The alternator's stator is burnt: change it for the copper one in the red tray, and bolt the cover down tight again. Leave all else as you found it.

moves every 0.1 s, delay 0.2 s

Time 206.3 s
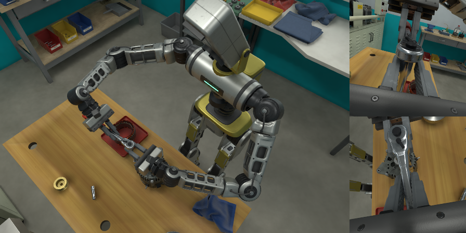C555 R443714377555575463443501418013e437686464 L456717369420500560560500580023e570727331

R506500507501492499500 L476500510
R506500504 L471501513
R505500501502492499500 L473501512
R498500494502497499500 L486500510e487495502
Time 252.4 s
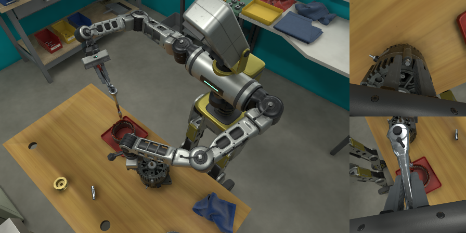C555 R426700439536576446416501446013e458675517 L457763367500600501495499600020e526699346

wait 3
L501498500
L501496500
hold
hold
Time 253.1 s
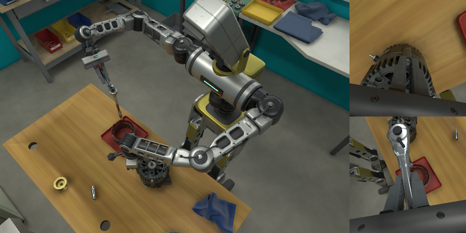C555 R426700439536576446416501446013e458675517 L457762367500600501495499600007e526699346

hold
L500502500
L500503500
L500503500
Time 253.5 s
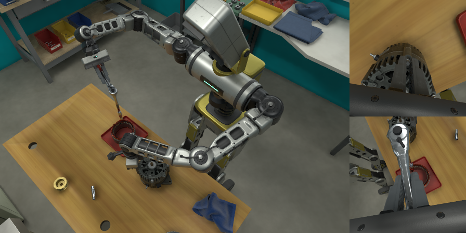C555 R426700439536576446416501446013e458675517 L458762367500600500495500600007e526699346

hold
hold
hold
L500499500500500500513
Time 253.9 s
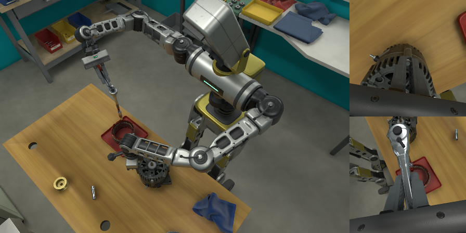C555 R426700439536576446416501446013e458675517 L457763367500600500495500600007e526699346

hold
L500500500
hold
hold
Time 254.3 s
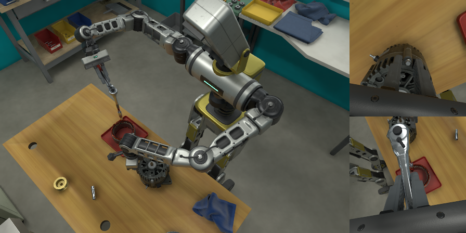C555 R426700439536576446416501446013e458675517 L457763367500600500495500600020e526699346

hold
L501491499
L505483497
L516484485
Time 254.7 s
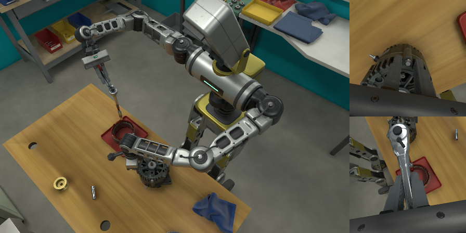C555 R426700439536576446416501446013e458675517 L457762367500600500495500600020e526699346

L529492473
L535497468
L535499470
L527500476
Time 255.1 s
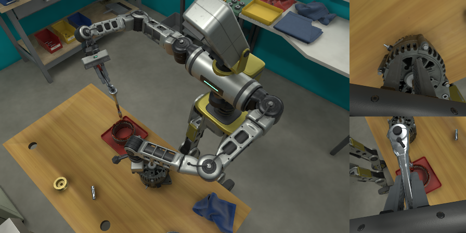C555 R426700439536576446416501446013e458675517 L466757359500600500495500600020e532698337

L518500484
L509500492
hold
hold
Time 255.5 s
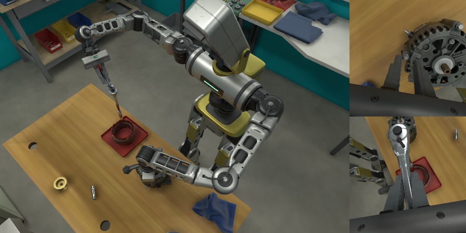C555 R426700439536576446416501446013e458675517 L476757350500600500495500600020e544698326

hold
L500507500
L501513500
L501514500
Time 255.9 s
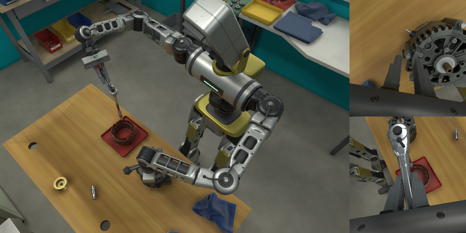C555 R426700439536576446416501446013e458675517 L477757350500600500495500600020e544698326

L500511500
L500506500
hold
hold
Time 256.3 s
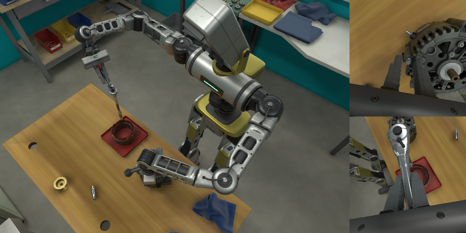C555 R426700439536576446416501446013e458675517 L477762350500600500495500600020e545700326

L500501500500500500480
hold
hold
hold
hold
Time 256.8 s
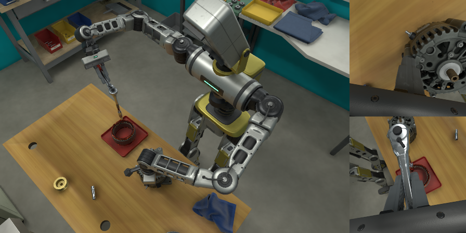C555 R426700440536576446416501446013e458675517 L477762350500600500495500600000e544700327

hold
L501500500
L501499499
hold
L500498500
hold
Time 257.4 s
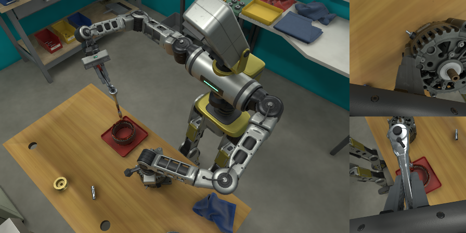C555 R426701439536576446416501446013e458675517 L477762350500600500495500600000e545700326

hold
L500498500500500500520
L500496500500496500500
L500496500500478500500
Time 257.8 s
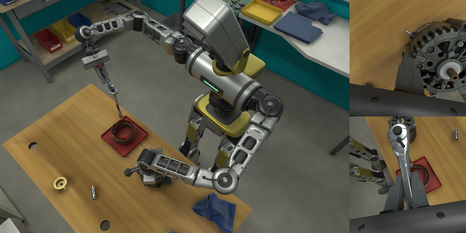C555 R426700439536576446416501446013e458675517 L477762350500600500495500600000e545700326

L500498500500459500500
L501500500500449500500
L501500500500447500500
L500500500500447500500
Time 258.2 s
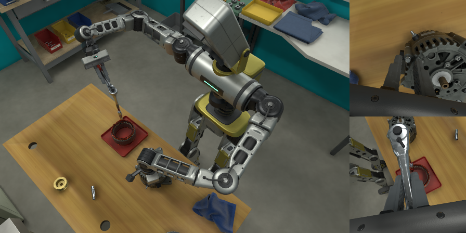C555 R426700439536576446416501446013e458675517 L477760350500600500455500589020e545700326

L500500500500448500500e502511504
L500500500500448500500
L500500500500451499500
L500501499500469500500
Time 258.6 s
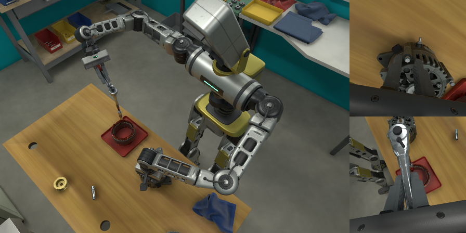C555 R426700439536576446416501446013e458675517 L477760350500600500405499531020e546704328

L501502499500489500500
L501503499
L500504499
L500504500
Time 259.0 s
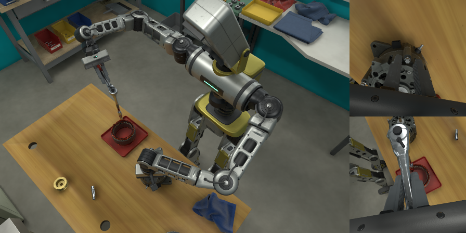C555 R426700439536576446416501446013e458675517 L477761350500600500400500494020e546707329

L500503500
L500502500
hold
hold
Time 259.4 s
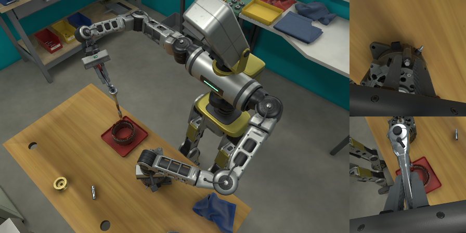C555 R426700439536576446416501446013e458675517 L477762350500600500400500495020e546707329

hold
L500500500500500500480
hold
hold
hold
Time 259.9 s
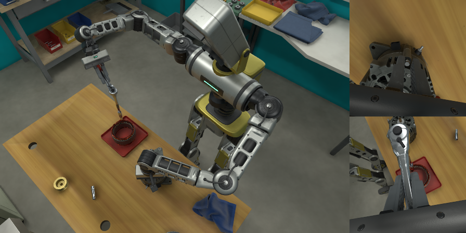C555 R426700439536576446416501446013e458675517 L477763350500600500400500495007e546707329

hold
hold
L500498500
L500496500
hold
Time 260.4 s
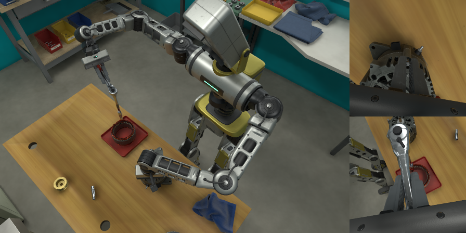C555 R426700439536576446416501446013e458675517 L477763350500600500400500495007e546707329

L500496500
hold
hold
L501499500
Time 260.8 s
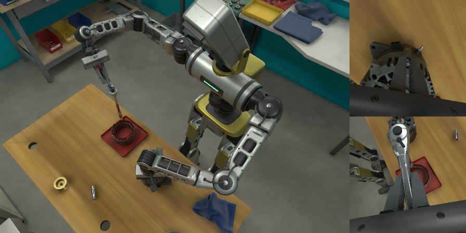C555 R426700439536576446416501446013e458675517 L477762350500600500400500495007e546707329

L501498500
hold
L500499500
hold
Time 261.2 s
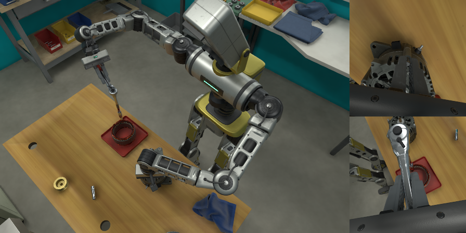C555 R426700439536576446416501446013e458675517 L477761350500600500400500495006e546707329

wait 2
L500501500500495500500
L500503500500490500500
L501504500500488500500
L500503500500489500500
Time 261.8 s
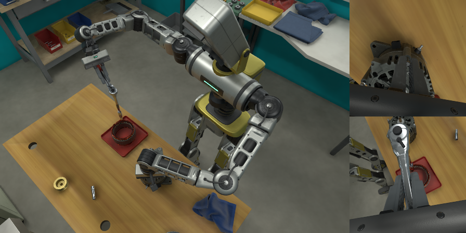C555 R426700439536576446416501446013e458675517 L477761350500600500400500492007e546707329

L500502500
L500501500500498500500
hold
hold
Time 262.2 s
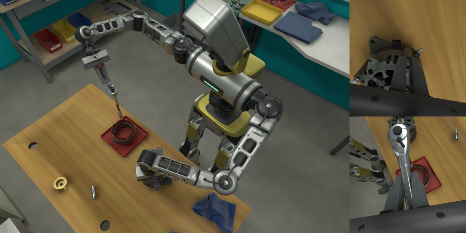C555 R426700439536576446416501446013e458675517 L477762350500600500403500478007e546708329

L500500501500500500513
hold
hold
hold
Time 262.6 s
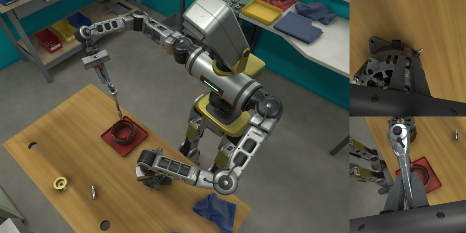C555 R426700439536576446416501446013e458675517 L477762350500600500403500477009e546708329

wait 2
L500495500500504500500
L501490500500507500500
L501486500500511500500
L500484500500515500500
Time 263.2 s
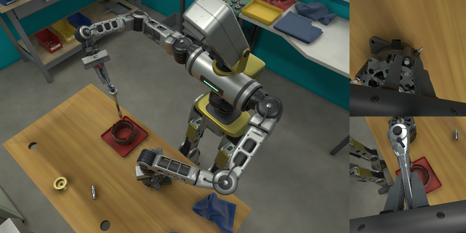C555 R426700439536576446416501446013e458675517 L477762350500600500402500479020e546708329

L500486502500517500500
L500491504500518500500
L500495505500519500500
L500497505500519500500
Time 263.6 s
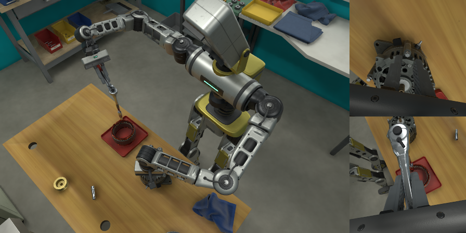C555 R426700439536576446416501446013e458675517 L477755351500600500400500503020e545704328

L500498505500518501500
L500499506500518501500
L500500506500518500500
L500500506500518500500
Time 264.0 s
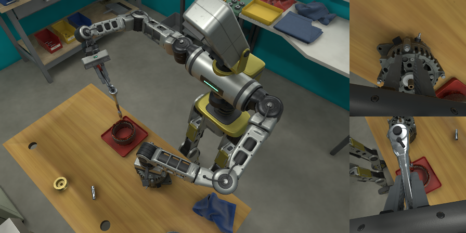C555 R426700439536576446416501446013e458675517 L477754353500600500405500531020e544703328

L500500506500518500500
L500499506500519500500
L500499506500519500500
L500500506500518500500
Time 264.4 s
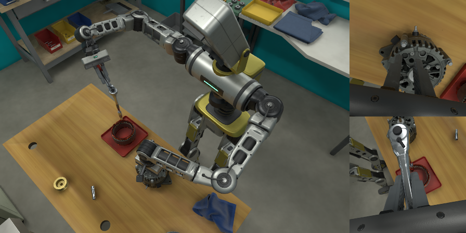C555 R426700439536576446416501446013e458675517 L477754355500600500417500556020e544702328

L499500506500518500500
L499500506500518500500
L500500506500518500500
L500500506500518500500
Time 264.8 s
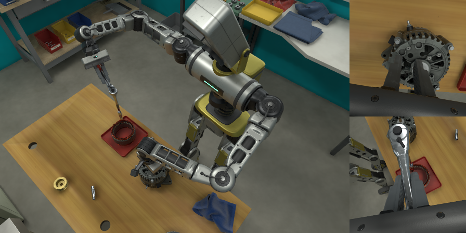C555 R426700439536576446416501446013e458675517 L476754358500600500436500577020e542701328

L500500506500518500500
L500500506500518500500
L500500506500519500500
L500499506500519500500
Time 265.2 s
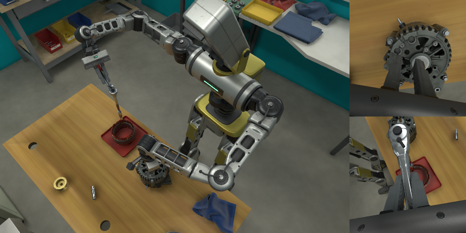C555 R426700439536576446416501446013e458675517 L476754361500600500460500592020e541700329

L500499506500518500500
L500500506500518500500
L500500506500518500500
L500500506500518500500
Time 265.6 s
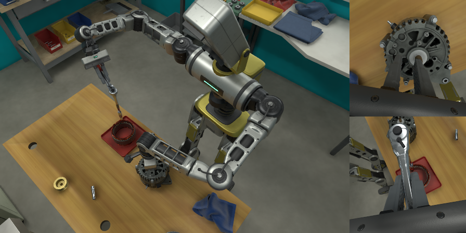C555 R426700439536576446416501446013e458675517 L476754363500600500487500599020e540699329

L500500506500518500500
L500500506500518500500
L500500506500517500500
L500500505500515500500
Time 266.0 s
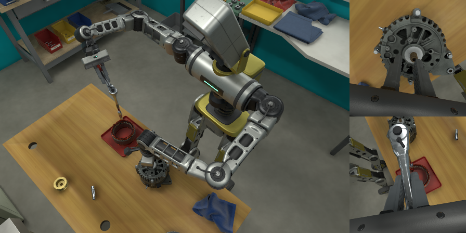C555 R426700439536576446416501446013e458675517 L476754366500600500515500599020e539698330

L500500503500512500500
L500499503501509500500
hold
L500500501500501500500
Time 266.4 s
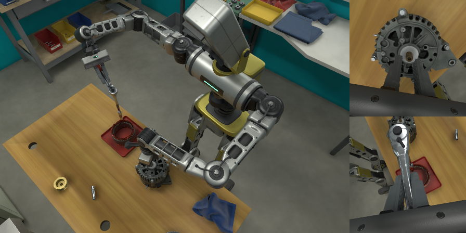C555 R426700439536576446416501446013e458675517 L476754368500600500535500594020e538697331

hold
hold
L500500499500500500536
hold
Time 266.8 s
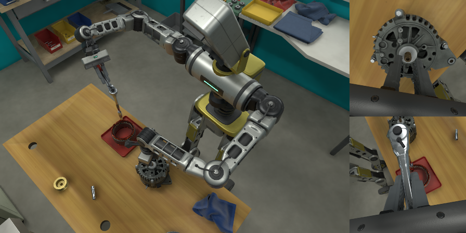C555 R426700439536576446416501446013e458675517 L476754368500600500537500593020e537697331

hold
hold
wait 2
L501507501
L500514501
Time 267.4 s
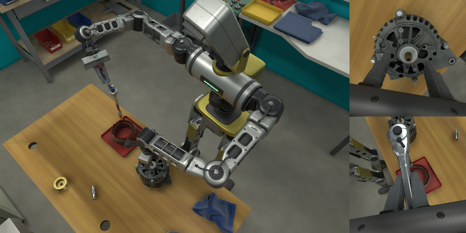C555 R426700439536576446416501446013e458675517 L476754368500600500538500593056e537697331

L500516501
L500515501
L500514500
L500512500
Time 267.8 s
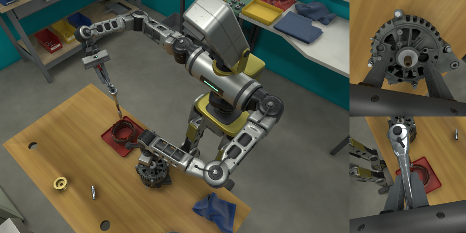C555 R426700439536576446416501446013e458675517 L476759368500600500537500593056e537699332

hold
L501502500
hold
hold
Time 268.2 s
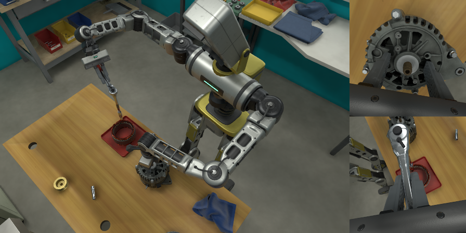C555 R426700439536576446416501446013e458675517 L476763368500600500537500593056e538701333

L501501500500500500460
L501501500500500500460
L501501500500500500460
L501501500500499500490
L500501500500499500490
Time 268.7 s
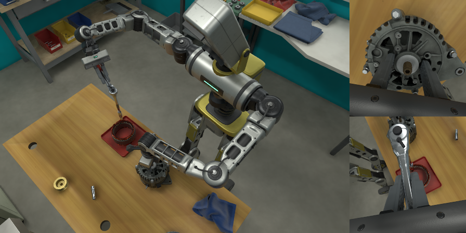C555 R426701439536576446416501446013e458675517 L476763368500600500538500593043e538701332

L500501500500499500490
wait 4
L500499500
L500497500
L500496500
L500494500
L500493500
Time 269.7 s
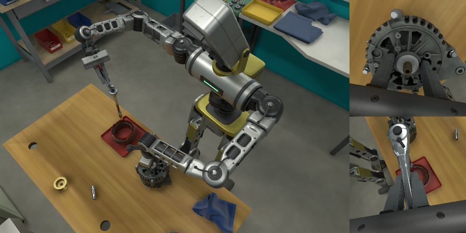C555 R426701439536576446416501446013e458675517 L476763368500600500538500592043e538701332

L500493500
L500494500
L500493500
L501499500500500500467
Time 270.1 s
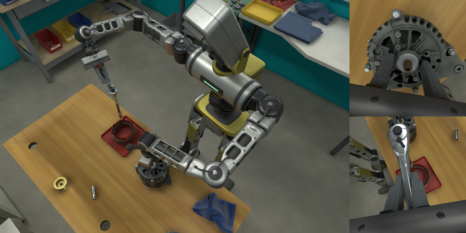C555 R426700439536576446416501446013e458675517 L476762368500600500538500592043e538700332

hold
hold
L500500500
hold
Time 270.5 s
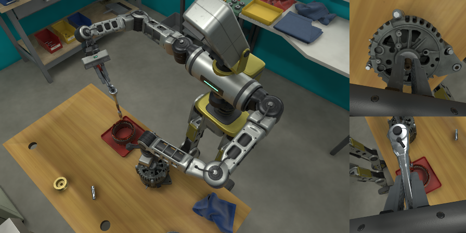C555 R426700439536576446416501446013e458675517 L475760368500600500538500593012e538700332

hold
hold
hold
L500500500500500500540
L500500500500500500540
L500500500500500500540
L500500500500500500540
L500500500500500500532
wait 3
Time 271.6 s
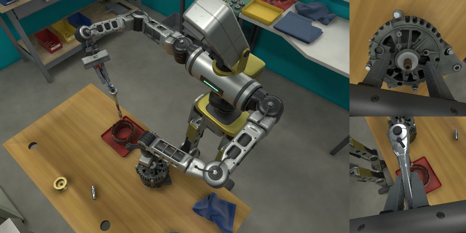C555 R426700439536576446416501446013e458675517 L475760368500600500538500593056e538700332

L501503500
L501507500
L501509500
L500507500
L500504500
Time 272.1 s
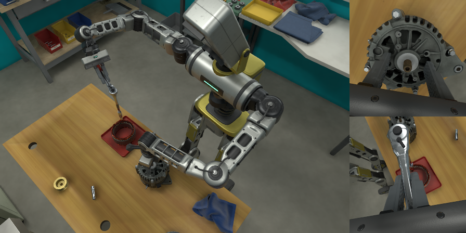C555 R426700439536576446416501446013e458675517 L476762368500600500537500593056e538700332

hold
hold
L500502500500500500460
L500502500500500500460
L501502500500500500460
